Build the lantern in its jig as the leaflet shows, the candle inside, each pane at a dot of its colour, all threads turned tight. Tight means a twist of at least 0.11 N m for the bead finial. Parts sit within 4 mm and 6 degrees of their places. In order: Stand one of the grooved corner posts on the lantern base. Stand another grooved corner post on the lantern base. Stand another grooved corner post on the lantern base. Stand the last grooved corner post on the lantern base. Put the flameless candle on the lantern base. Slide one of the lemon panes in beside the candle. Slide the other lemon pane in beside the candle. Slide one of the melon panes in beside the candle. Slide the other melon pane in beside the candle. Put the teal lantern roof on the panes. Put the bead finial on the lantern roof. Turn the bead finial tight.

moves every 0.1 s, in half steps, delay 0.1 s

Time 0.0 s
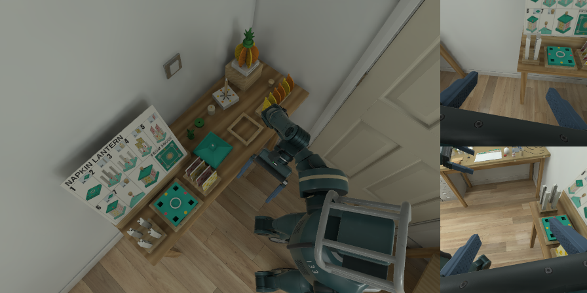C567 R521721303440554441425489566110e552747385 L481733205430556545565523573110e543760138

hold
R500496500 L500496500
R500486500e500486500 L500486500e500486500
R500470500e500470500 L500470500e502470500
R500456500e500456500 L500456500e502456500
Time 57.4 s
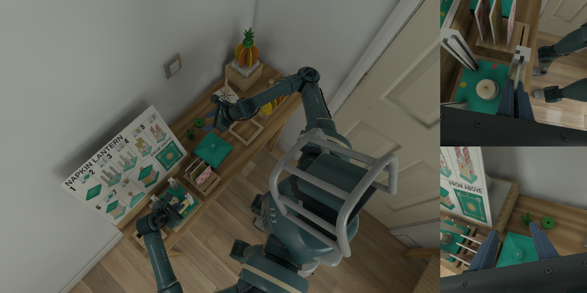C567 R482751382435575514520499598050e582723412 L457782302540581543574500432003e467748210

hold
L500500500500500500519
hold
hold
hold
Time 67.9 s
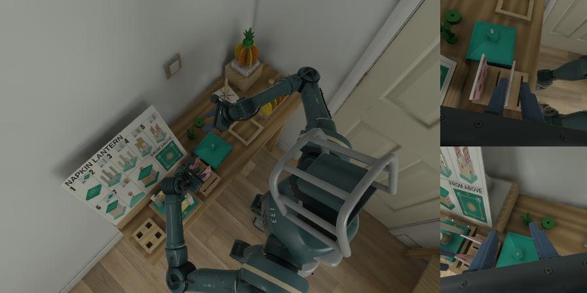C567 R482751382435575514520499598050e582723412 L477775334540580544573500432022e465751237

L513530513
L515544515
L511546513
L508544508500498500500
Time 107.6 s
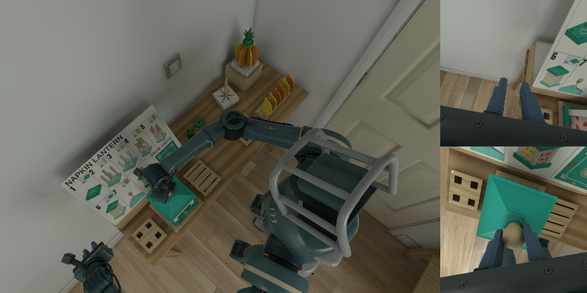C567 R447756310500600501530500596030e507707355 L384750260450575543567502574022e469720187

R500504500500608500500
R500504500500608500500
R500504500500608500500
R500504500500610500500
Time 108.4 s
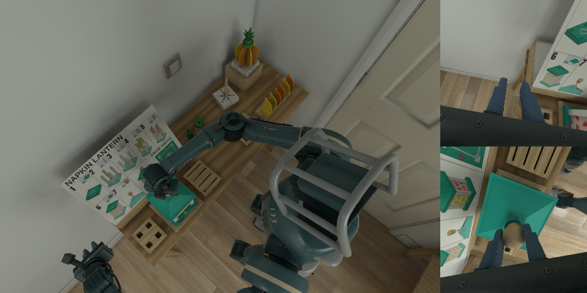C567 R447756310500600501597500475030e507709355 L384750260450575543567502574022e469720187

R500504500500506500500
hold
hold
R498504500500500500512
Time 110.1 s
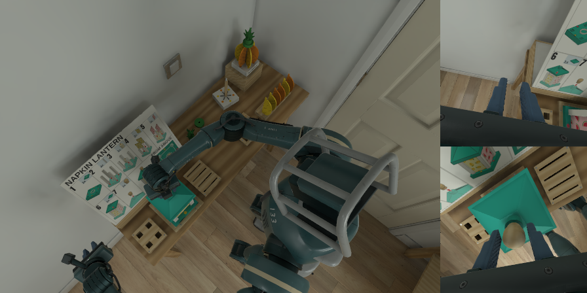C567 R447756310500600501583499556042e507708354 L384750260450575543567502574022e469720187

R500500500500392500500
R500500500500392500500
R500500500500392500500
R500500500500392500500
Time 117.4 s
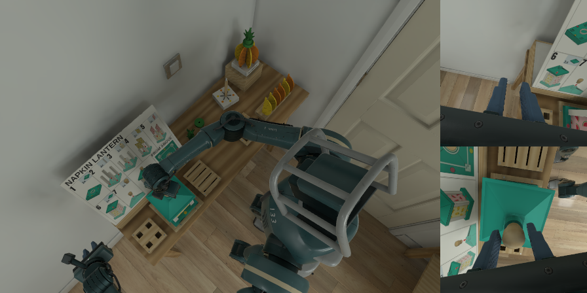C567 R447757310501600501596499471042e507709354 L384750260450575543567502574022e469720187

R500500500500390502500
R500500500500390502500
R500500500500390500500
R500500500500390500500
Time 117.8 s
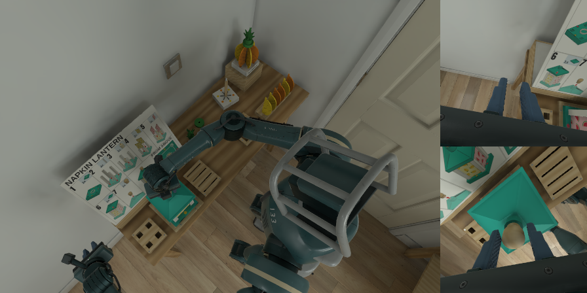C567 R447757310500600500589500546042e507708355 L384750260450575543567502574022e469720187

R500500500500390500500
R500500500500390500500
R500500500500390500500
R500500500500390500500
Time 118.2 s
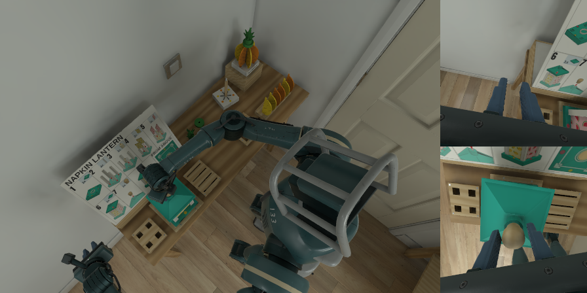C567 R447757310500600500530500595042e507708355 L384750260450575543567502574022e469720187

R500500500500390500500
R500500500500390500500
R500500500500390502500
R500500500500390502500
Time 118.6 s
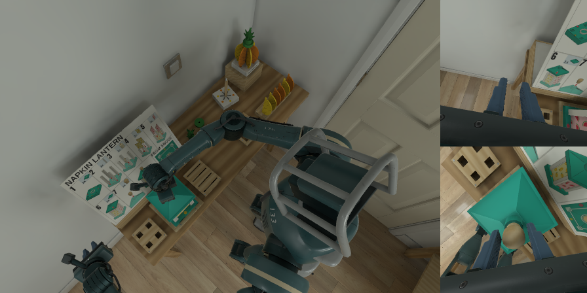C567 R447757310501600500453500588042e507707355 L384750260450575543567502574022e469720187

R500500502502392500500
R500500500502390500500
R500500500500390500500
R500500500500390500500
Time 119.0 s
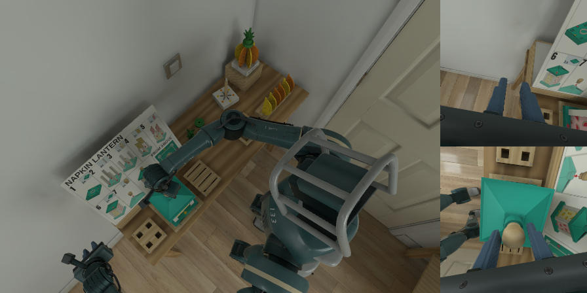C567 R447757310500600501404500529042e507707355 L384750260450575543567502574022e469720187

R498500500500390500500
R500500500500390500500
R500500500500390500500
R500500500500390500500
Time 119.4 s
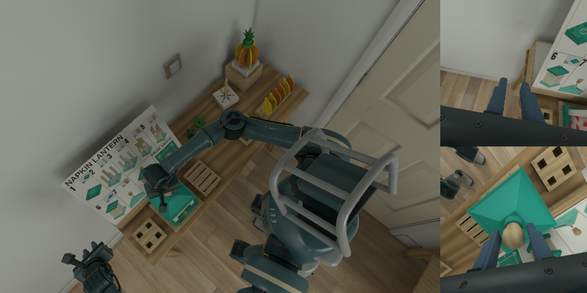C567 R447757310500600501412500453042e507707355 L384750260450575543567502574022e469720187

R500500500500390500500
R500500500500390500500
R500500500502390500500
R500500500502390500500
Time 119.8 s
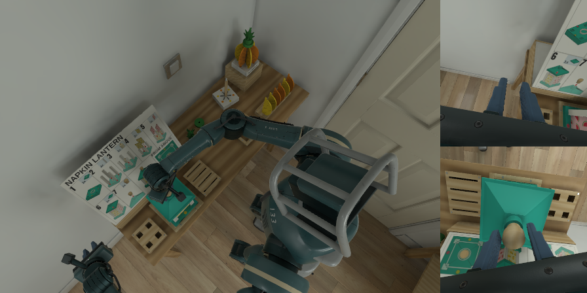C567 R447757310500600500471500404042e507707355 L384750260450575543567502574022e469720187

R500500500500414500500
R500500500500456498500
R500500500500488500500
hold
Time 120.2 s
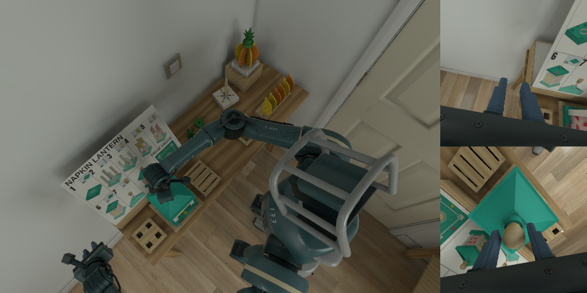C567 R447757310500600500529500404042e507706355 L384750260450575543567502574022e469720187

R500500500500500500483
hold
hold
hold
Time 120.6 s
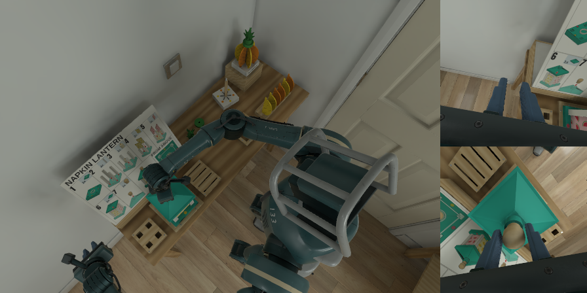C567 R447757310500600500530500405032e507706355 L384750260450575543567502574022e469720187

hold
hold
R500500500500524500492
R500500500500566500500
R500500500500598500500e500508500
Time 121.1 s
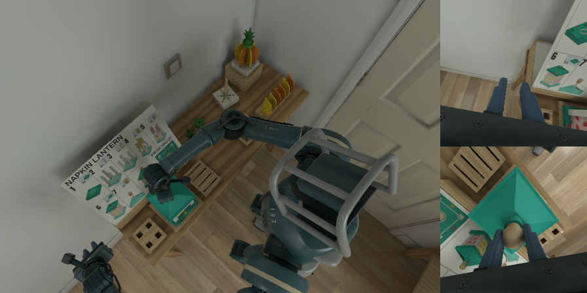C567 R447757310500600500524500403030e507706355 L384750260450575543567502574022e469720187

R500500500500608500500
R500500500500610500500
R500500500500610500500
R500500500500610500500
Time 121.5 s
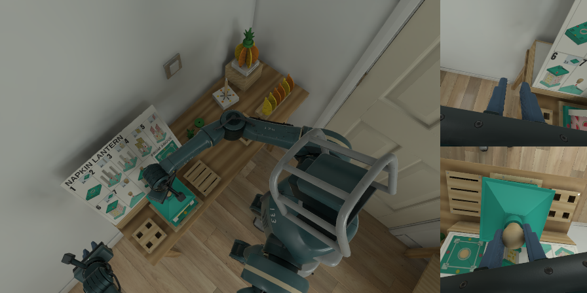C567 R447757310500600501453501412030e507707355 L384750260450575543567502574022e469720187

R500500500500610500500
R500500500500610500500
R500500500500612500500
R500500500500610500500
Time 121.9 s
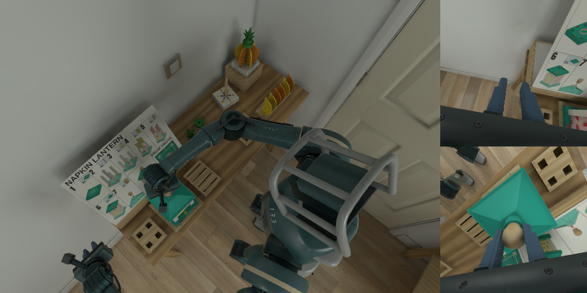C567 R447757310501600501404501471030e507707355 L384750260450575543567502574022e469720187

R500500500500610500500
R500500500500610500500
R500500500500610500500
R500500500500610502500
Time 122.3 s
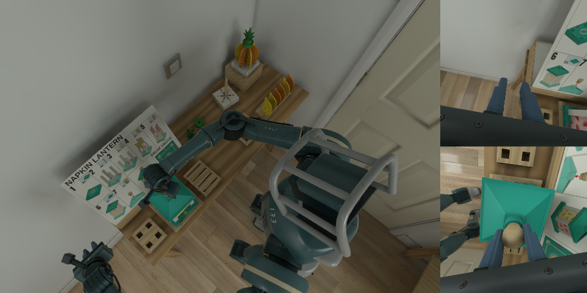C567 R447757310501600501412500548030e507707355 L384750260450575543567502574022e469720187

R500500500500610502500
R500500500500610500500e500508500
R500500500500610500500
R500500500500612500500
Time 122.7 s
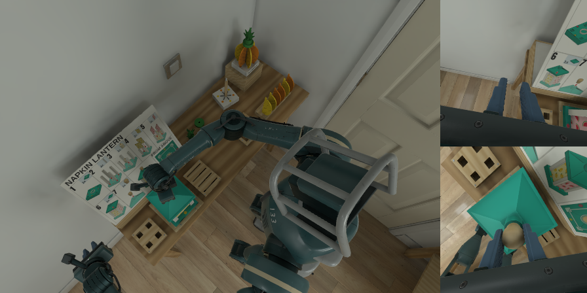C567 R447757310500600501471500596030e507708355 L384750260450575543567502574022e469720187

R500500500500610500500
R500500500500610500500
R500500500500610500500
R500500500500608500500
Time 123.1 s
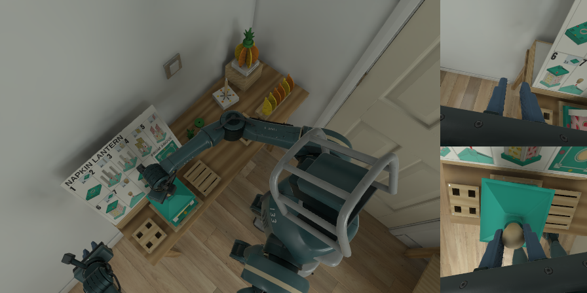C567 R447757310500600501548499588030e507708355 L384750260450575543567502574022e469720187

R500500500500610500500
R500500500500610500500
R500500500500610500500
R500500500500610500500
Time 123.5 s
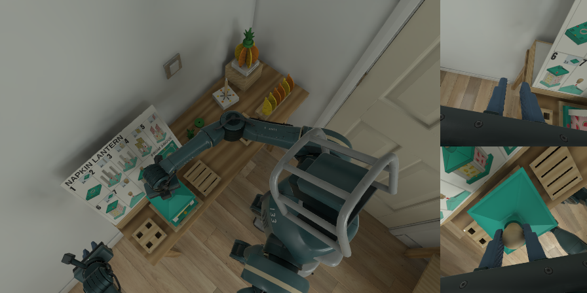C567 R447757310500600501596499528030e507709355 L384750260450575543567502574022e469720187

R500500500500610500500
R500500500500586500500
R500500500500544500500
hold
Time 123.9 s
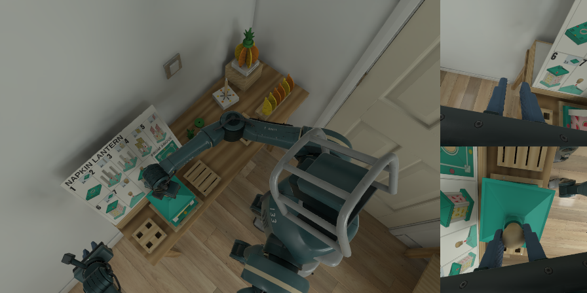C567 R447757310501600501590500457030e507709354 L384750260450575543567502574022e469720187

R500500500500502502500
hold
hold
R500500500500500500500
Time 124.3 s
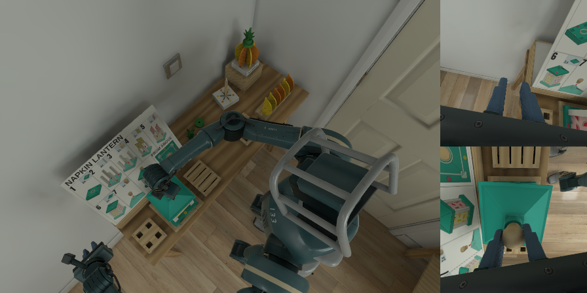C567 R447757310500600501587500451030e507709355 L384750260450575543567502574022e469720187

R500500500500500500512
hold
hold
hold
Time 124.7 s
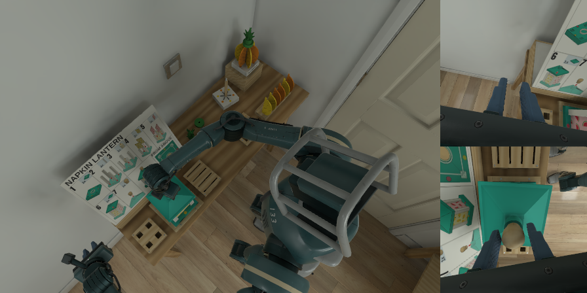C567 R447757310500600501587500451042e507709355 L384750260450575543567502574022e469720187

R498500500500476500500
R498500500500434500500
R500500500500402500500
R502500500500392500500
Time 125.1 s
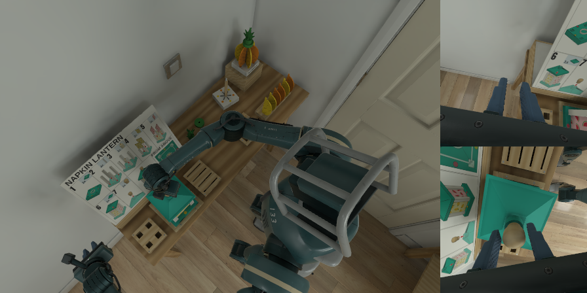C567 R447757310500600501598500479042e507709355 L384750260450575543567502574022e469720187

R500500500500390500500
R500500500500390500500
R500500500500390500500
R500500500500390500500
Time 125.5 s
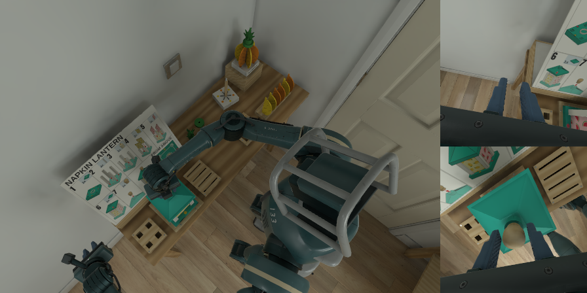C567 R447757310501600500583499555042e507708355 L384750260450575543567502574022e469720187

R500500500500390500500e500508500
R500500500500390500500
R500500500500390500500
R500500500500390502500
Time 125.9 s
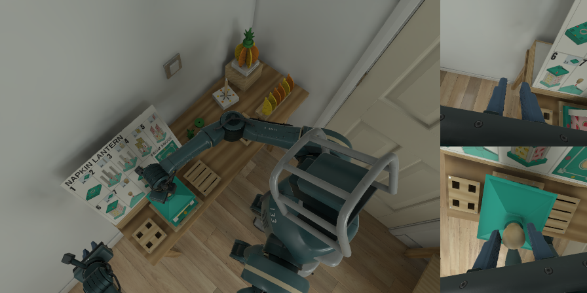C567 R447757310501600501520499598042e507709355 L384750260450575543567502574022e469720187

R500500498500390502500
R500500500500390500500
R500500500500390500500
R500500500500392500500
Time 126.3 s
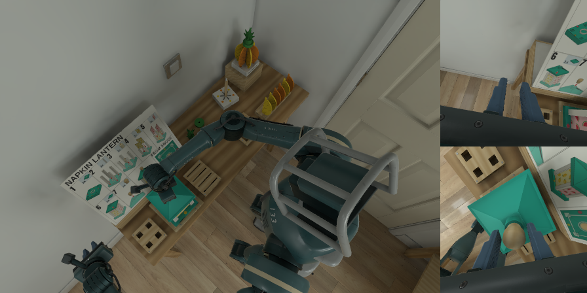C567 R447757310500600500444500583042e507708355 L384750260450575543567502574022e469720187

R500500500500390500500
R500500500502390500500
R500500500500390500500
R500500500500390500500
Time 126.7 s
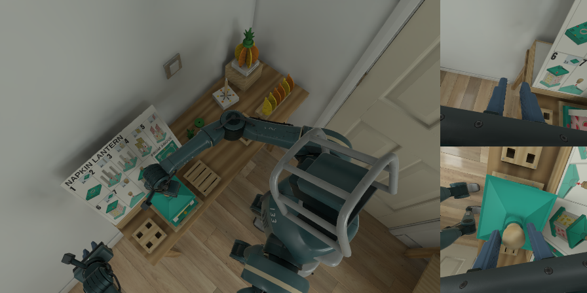C567 R447757310500600501402500519042e507708355 L384750260450575543567502574022e469720187

R500500502500390500500
R500500500500390500500
R500500500500390500500
R500500500500390500500
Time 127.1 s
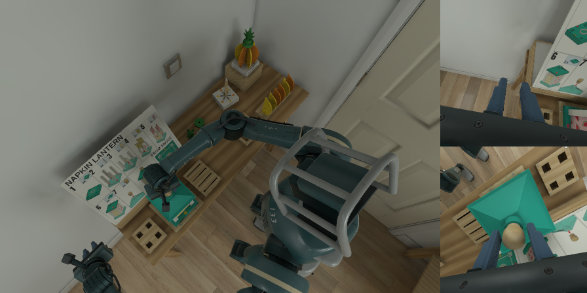C567 R447757310500600500417501444042e507707355 L384750260450575543567502574022e469720187

R500500500500390500500
R500500500500390500500
R500500500500390500500
R500500500500390500500
